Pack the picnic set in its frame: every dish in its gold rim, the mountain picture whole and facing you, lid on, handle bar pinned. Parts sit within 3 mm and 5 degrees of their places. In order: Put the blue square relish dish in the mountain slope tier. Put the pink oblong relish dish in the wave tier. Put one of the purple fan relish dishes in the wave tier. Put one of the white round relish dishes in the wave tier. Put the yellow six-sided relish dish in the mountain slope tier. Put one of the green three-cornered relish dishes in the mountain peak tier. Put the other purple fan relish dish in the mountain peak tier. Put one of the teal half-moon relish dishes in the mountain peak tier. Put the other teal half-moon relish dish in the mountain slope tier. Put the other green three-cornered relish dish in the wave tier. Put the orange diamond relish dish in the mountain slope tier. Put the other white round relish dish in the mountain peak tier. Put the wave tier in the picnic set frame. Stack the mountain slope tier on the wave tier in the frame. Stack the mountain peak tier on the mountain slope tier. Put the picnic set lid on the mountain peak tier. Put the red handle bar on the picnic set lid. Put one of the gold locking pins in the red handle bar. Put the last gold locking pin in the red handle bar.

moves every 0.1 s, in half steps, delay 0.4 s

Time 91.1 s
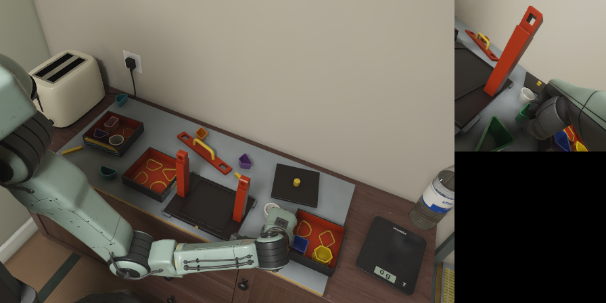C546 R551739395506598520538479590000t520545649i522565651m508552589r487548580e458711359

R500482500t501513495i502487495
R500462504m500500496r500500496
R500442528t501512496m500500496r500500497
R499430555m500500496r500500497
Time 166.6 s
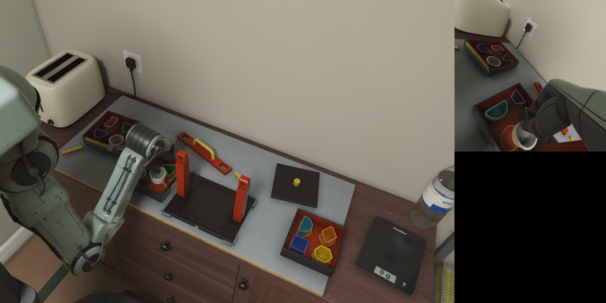C546 R460726442503600496514504599000t519544649i523560650m508554575r486552568e419726366

R498512503494500499500
R498526503488500498500
R498538503
R499544502
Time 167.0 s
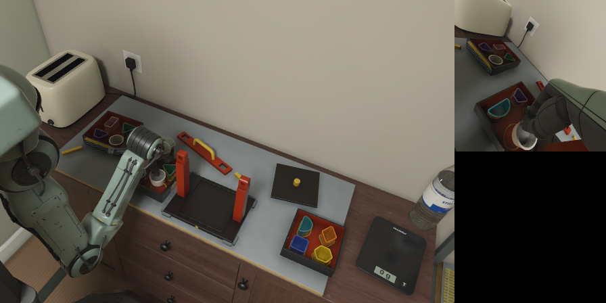C546 R460726442502600496514504599000t519544649i523560650m508554575r486552568e419726366

R499534497
R501520498
R500510500
hold
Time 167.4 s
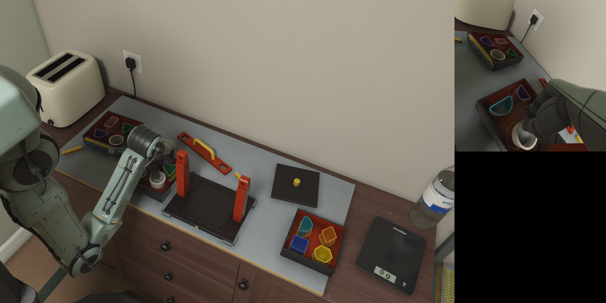C546 R460733443503599490514510599000t519544649i523560650m508554575r486552568e417726364

hold
R500500500498500499500t503512497i501496499
Rt501504499i500499500
Rt500499500i499500500
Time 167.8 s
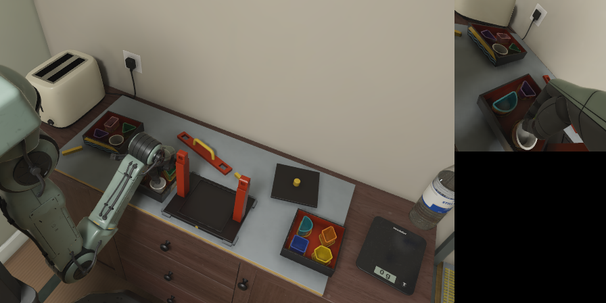C546 R460737443503599490514509599000t519544649i523560650m508554575r486552568e416726362

hold
Rt500499500i500500499
Rt500499500i500501500
Rt500497500i499503501
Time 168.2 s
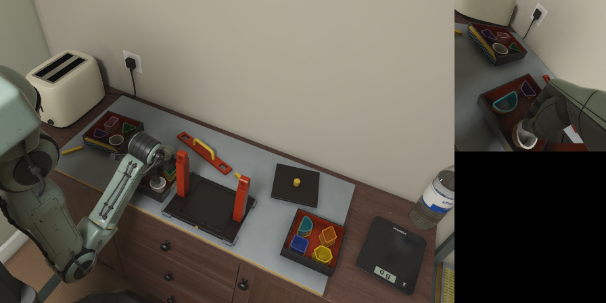C546 R460737443504599489514510598000t520544649i523562650m508554575r486552568e416726363

Rt501494499i499510501m500499504r500498503
Rt501492499i498517500m500499507r501497507
Rt500496500i498513500m500500507r501497508
Rt500500501i500505498m500500507r500499507
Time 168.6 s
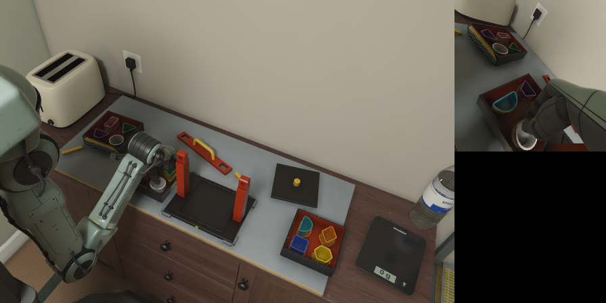C546 R460737443504599490514510599000t519541649i523560650m508554575r486552568e416726363

Rt500503500m500500503r500500505
Rt500504500i500498500m500500503
Rt500503500m500500503r500500502
Rt500503500
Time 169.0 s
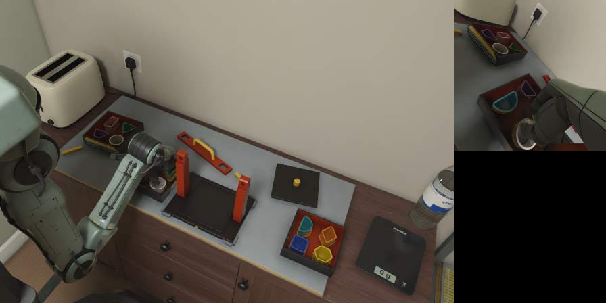C546 R460737443504599490514510599010t520534649i521574650m508553582r487549575e416726362

Rm500500503
R500498500
R500482500
R500462500
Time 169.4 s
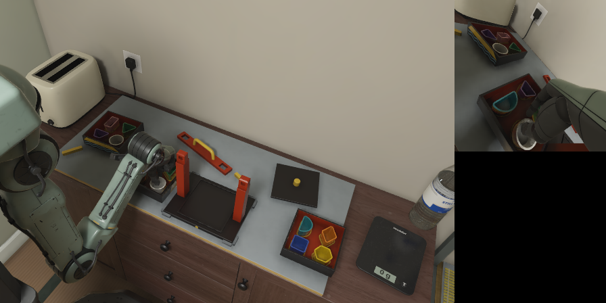C546 R460737443504599490514510599005t520538649i521573650m508553586r487549579e416726362

R500454500
R500458500
R500474500
hold
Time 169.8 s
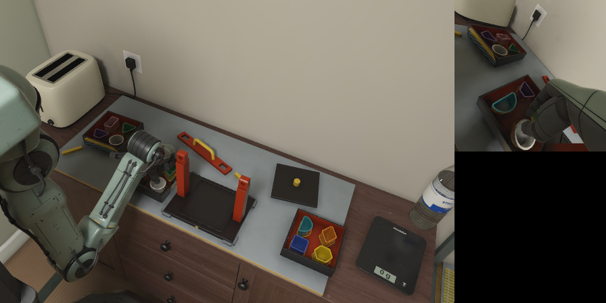C546 R460733443504599490514510599003t520540649i521572650m508553589r486549579e418726365

hold
hold
Rt500499500i500503500m500500501
Rt499488502i500516503m499501511
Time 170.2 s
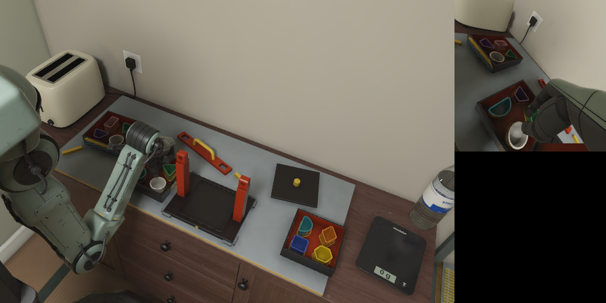C546 R460727443504599490514510599003t520540649i521572650m508553589r486549579e421726369

Rt499469503i503533503m498517541
Rt500457500i506541500m498542555
Rt501460496i506534496m501567544
Ri507521496m502550519
Rm502532503
Rm501513499
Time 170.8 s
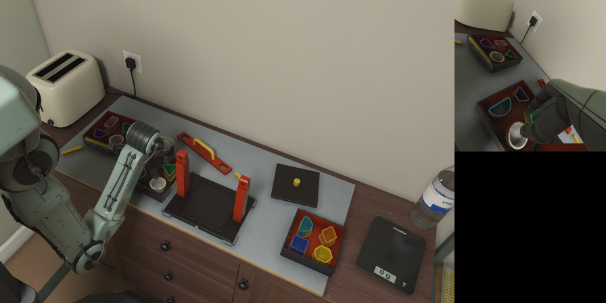C546 R460727443504599490514510599039t519519652i522597654m506559619r486549579e421726369

Rm500507500
hold
hold
hold
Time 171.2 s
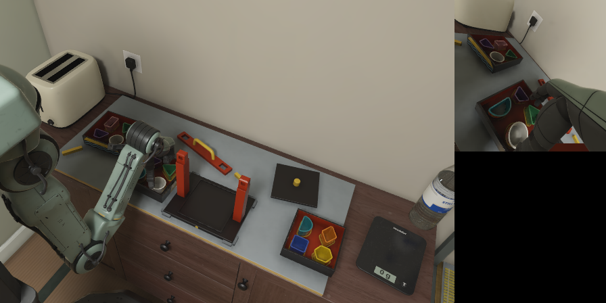C546 R460727443504599490514510599115t520488647i530625649m508621650r486549579e421726369

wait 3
R499494502t500506502i500499501m500499500
R498486503t500510502i500496501m500496500
R493482512503502499500t500513501i500493501m500492500
R488484521506504497500t500512500i500491500m500490500
R482492531507504495500t499510500i500490500m500489500
R477500540506504494500t499509500i500490500m500489500
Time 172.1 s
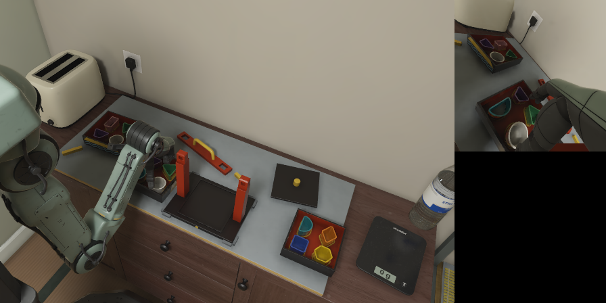C546 R460726443504599490514510599115t520490648i531624650m508625650r486549579e421726370

R476504544506506494500t500510500i500490500m500489500
R475506545507506495500t500511500i500489500m500489500
R475506545505504496500t500511500i500490500m500489500
R475504545502502497500t500509500i500490500m500489500
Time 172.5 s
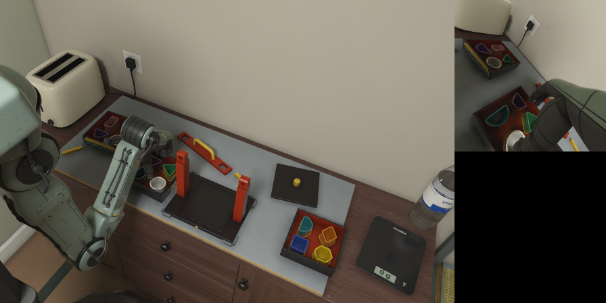C546 R457724448506600493517506598088t519505649i530612650m508613650r486549579e421726371

R474504547501504498500t500508500i500490500m500489500
R475504545499504497500t500508500i500489500m500489500
R476502546t500509500i500489500m500490500
R476502546498502499500t500509500i500489500m500490500
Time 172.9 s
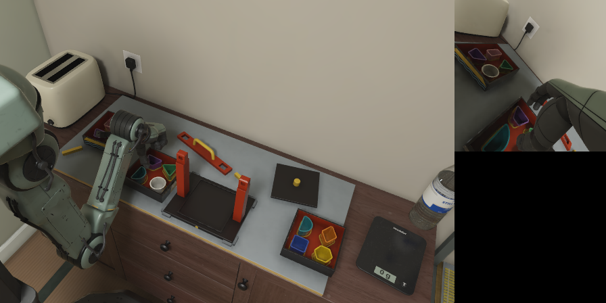C546 R452725458510599496521502598061t519518649i530599650m508598650r486549579e420726373

R474500547497502501500t500510500i500489500m500489500
R474500547496502500500t500509500i500494500m500495500
R476500546497502498500t500504500i500494500m500495500
R475500545496502500500t500500499i500498500m500499500
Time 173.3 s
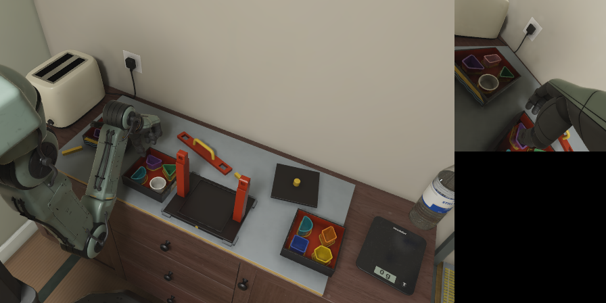C546 R446726469512599495523502597037t519528649i530585650m508585650r486549579e420724381

R475500545496502500500t500503499i500496499m500496499r500500499
R475500548496502500500t500501500i500498500m500498500r500500501
R474498547495502502500t500503499i500497499m500498499r500499500
R475498545495504502500t501507498i500496499m500497499r500500498
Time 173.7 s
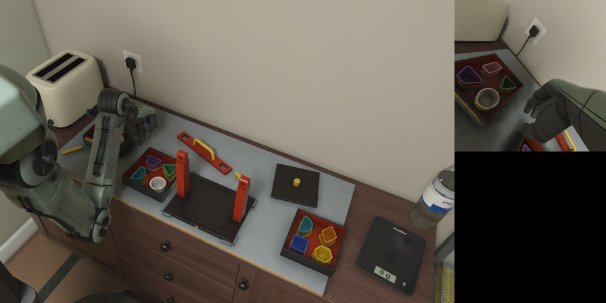C546 R441726479512599491525506597020t519537649i530576650m508576650r486549579e420722391

R475498545493504501500t500500501i500501500m501500500r501500500
R474496547493504501500t500498501r500500501
R474496547493504501500m500501501
R472496546492506502500
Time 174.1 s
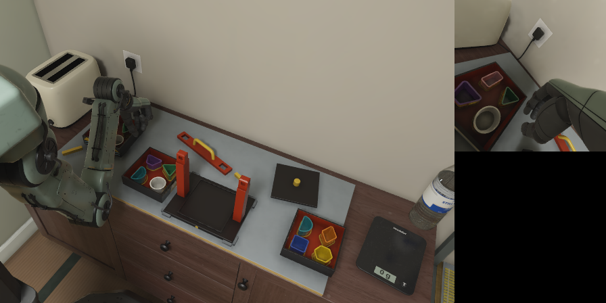C546 R435726489511598486527511596014t520539648i530572650m508574649r486548580e418718401

R473494544489508503500
R474492543487508502500
R474492538487508502500
R476494535486508504500
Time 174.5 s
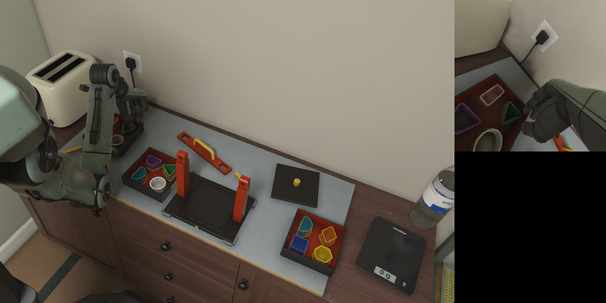C546 R429725499510597479530517594016t520539649i530574650m508574650r487548580e416712413

R479498529486510504500
R482502524488510505500
R487510515491506504500
R491518511495504502500
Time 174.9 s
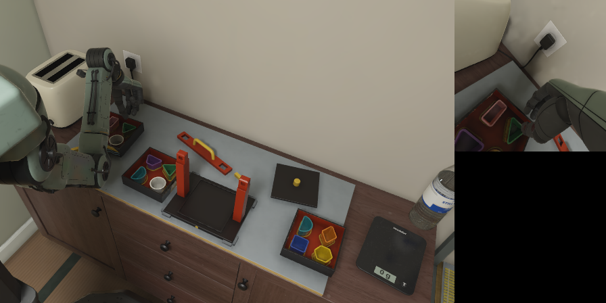C546 R423724507507595469536527589016t520539649i530574650m508574650r486548580e414704425

R496520507
R499516502
hold
R500502500
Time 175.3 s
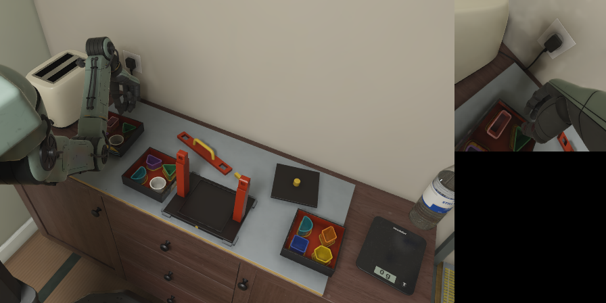C546 R419725512502592460540536584016t520539649i530574650m508574650r486548580e413699431

hold
hold
hold
hold
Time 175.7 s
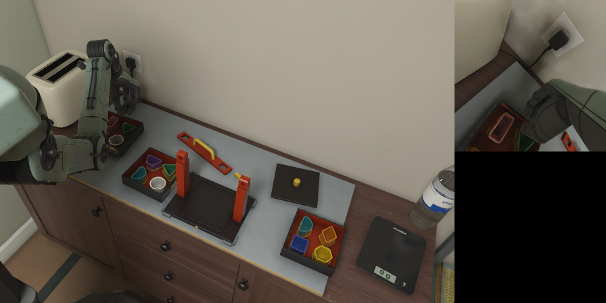C546 R419728512502592460541536584016t520539649i530574650m508574650r486548580e412699431

hold
R499500497
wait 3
R501518503
R501536503499500502500
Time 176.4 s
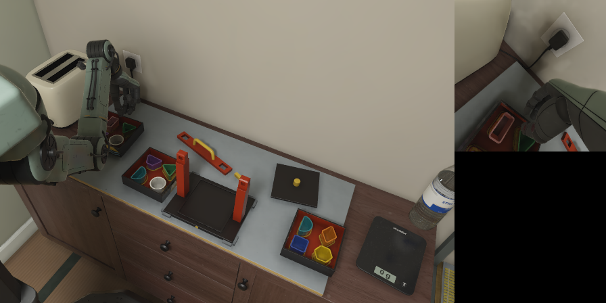C546 R419728512502592460541536584016t520539649i530574650m508574650r486548580e412700430

R500538500
R500530500502500501500
R501518498
hold
hold
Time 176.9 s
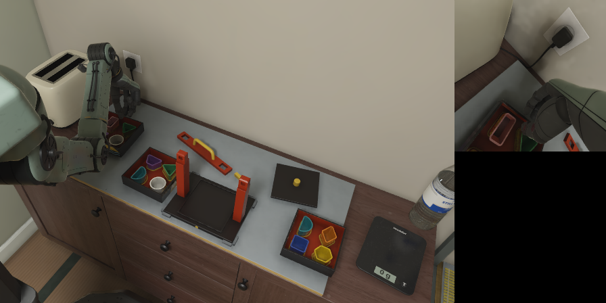C546 R419733513501591459540537584016t520539649i530574650m508574650r486548580e413701429

R500500500t500502500i500498500m500498500
Rt500505500i500495500m500495500
Rm500495500
Rt500504500i500495500m500495500
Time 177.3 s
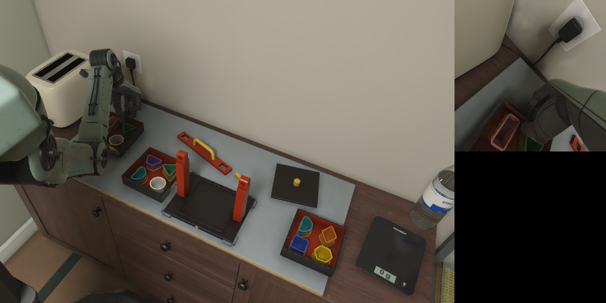C546 R419736512501592460540536584016t520539649i530574650m508574650r486548580e413702428

Rt500504500i500495500m500495500
Rt500504500i500495500m500499500
Rt500504499i500498499m500497499
R500500500t501515495i499494497m500493496r500501497
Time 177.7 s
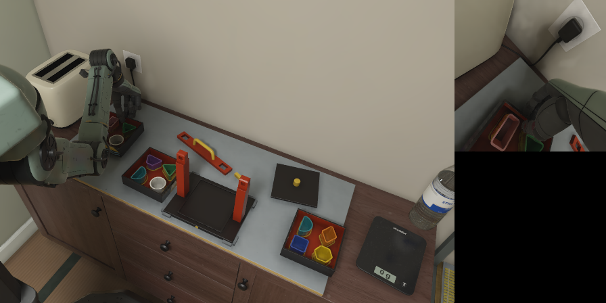C546 R419736512501592460540536584006t520543649i531569650m508569650r486548580e413702428

Rt502524490i498489495m499488494r500500496
Rt503527488i497487495m499487493
R500498500t503527489i497487495m499486493r500500497
R500486500r500500497
R500474500r500500497
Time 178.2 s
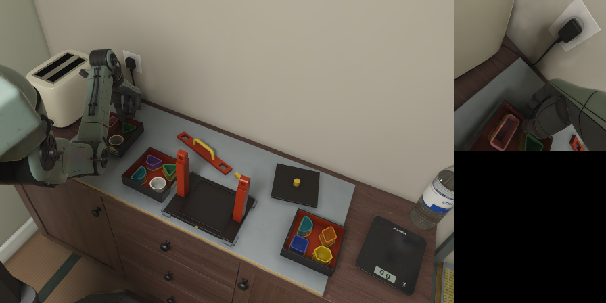C546 R419736512501592460540536584002t520545649i531566650m508566650r486549578e413702428

R500466500r500501497
R500466500r500501497
R500478500497500501500
Rr500501497
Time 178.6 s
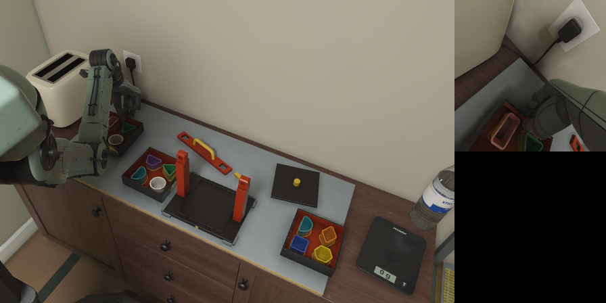C546 R419735513501592461540536584001t520546648i531566650m509566650r486549574e413701428

hold
hold
R500498500r500501498
R500498500497500501500
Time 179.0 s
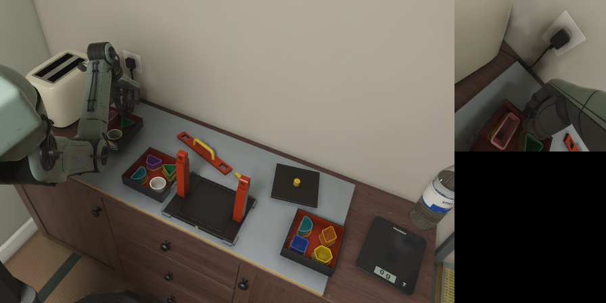C546 R419729513501592461540536584001t520546648i531566650m509566650r486550571e413700430

R500500500e500490500
Re500486496
Re501482494
Re499480493
Re500476491
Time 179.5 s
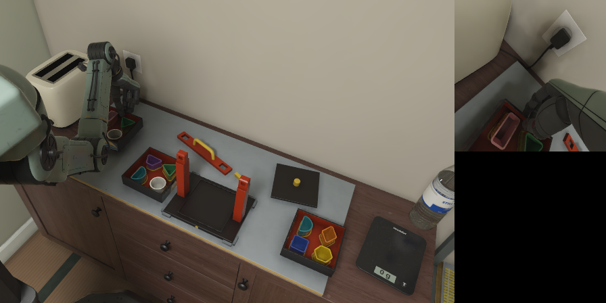C546 R419730513501592460540536584001t520546648i531566650m509566650r486551567e413699430

Re500470491
Re501468489
Re499468490
Re500468491
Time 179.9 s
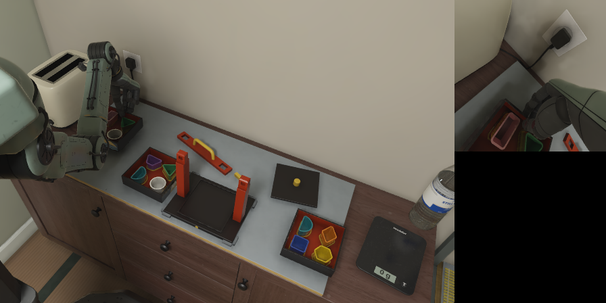C546 R419730513501592460540536584001t520546648i531566650m509566650r486551567e413695428

Re500468491
Re499466493
Re499466493
Re501466494
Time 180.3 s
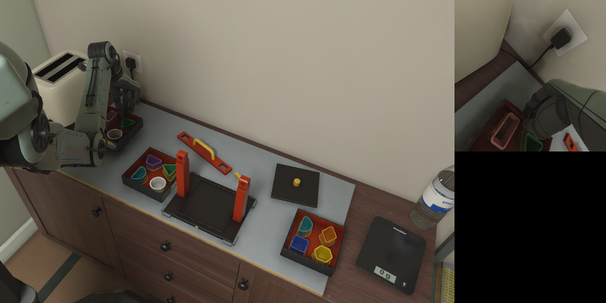C546 R419730513501592460540536584001t520546648i531566650m509566650r486551567e413688426

Re501466494
R500496500e500472496
R500496500e502478497
Re501484498
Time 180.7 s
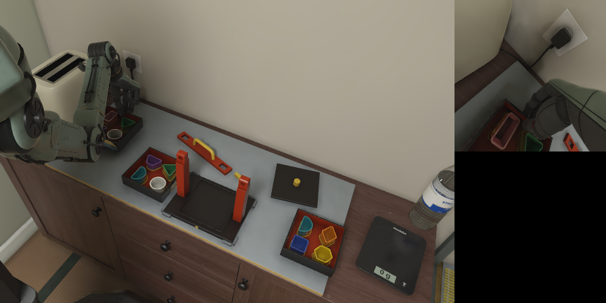C546 R419730513501591460540536584001t520546648i531566650m509566650r486551567e413681424

R500496500
hold
hold
R506484497t504527489i497488495
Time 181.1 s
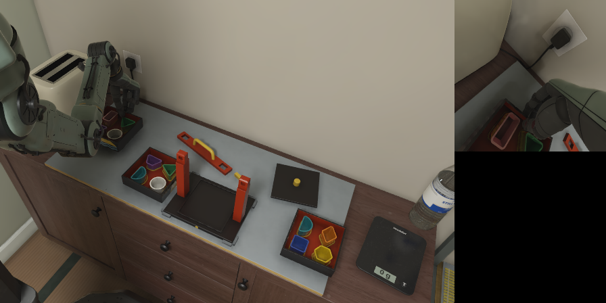C546 R419730513501592460540536584001t520546648i531566650m510566650r486551567e413676423

R515470494
R536464488499502502500
R558464478
R578468471497502501500
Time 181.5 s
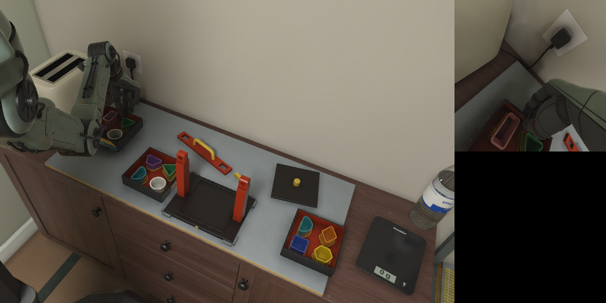C546 R419729513501592460540536584001t520546648i531566650m510566650r486551567e413676423

R595472466
R601476463497502501500
R604480462
R602484461
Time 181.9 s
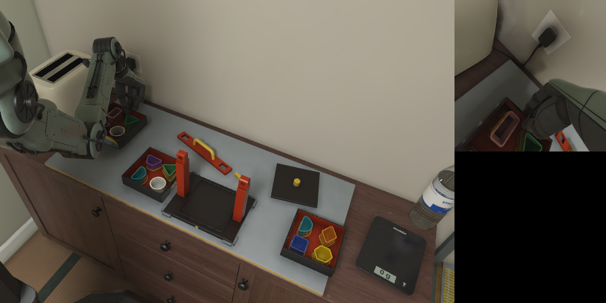C546 R428722509501592460541536584001t521546648i530566650m509566650r486551567e418678421

R602488461
R604488462498502499500
R604492462
R604492462
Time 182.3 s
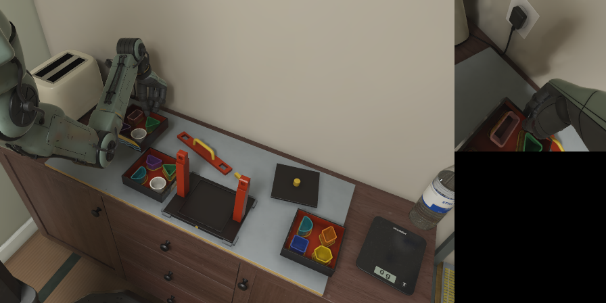C546 R451718501500592460542536583001t521546648i530566650m509566650r486551567e427680416

R605494460497502501500
R605496460
R602498461
R601500458
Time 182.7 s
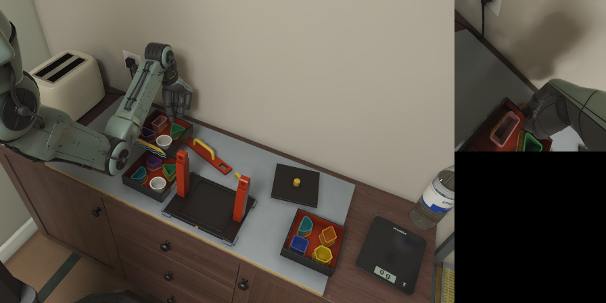C546 R474716492500592460543536583001t521546648i530566650m509566650r486551567e437681413

R601502458498502499500
R600506457
R597508458
R580512456
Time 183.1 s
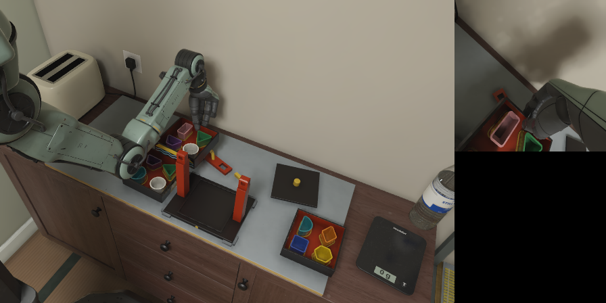C546 R497716484499592460543537582001t521546648i530566650m509566650r486551567e447679410

R561510456499502497500
R531506460
R507500467t502527488
R496498482
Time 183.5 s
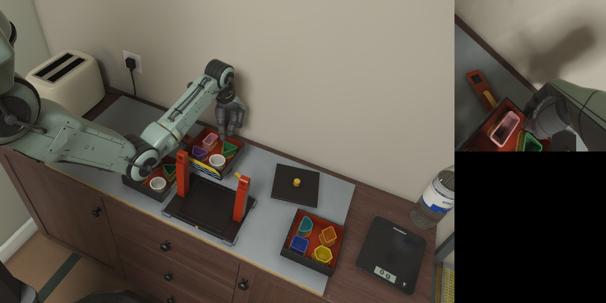C546 R518718474499591460544537582001t521546648i530566650m509566650r486551567e456676408

hold
R499498502499500502500
hold
hold
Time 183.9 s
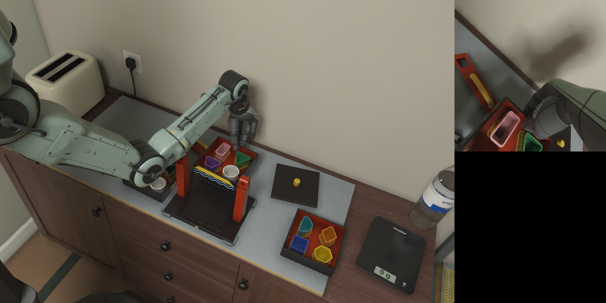C546 R524720466499592460545536582001t521546648i530566650m509566650r486551567e457678403

R494496490499494502500
R492496482500490500500
R489498478502490501500
R490498476502492501500
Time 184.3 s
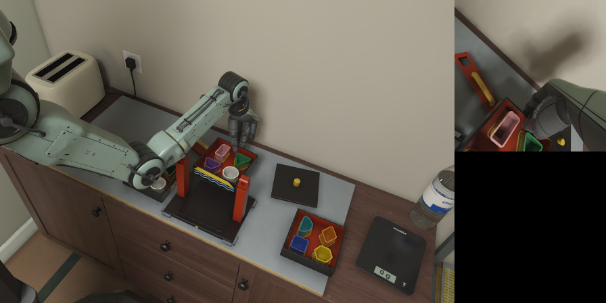C546 R524720466499592460545536582001t521546648i530566650m509566650r486551567e457678403

R490500476
R488502480499498502500i498488496
R492502489
R497498496497500501500
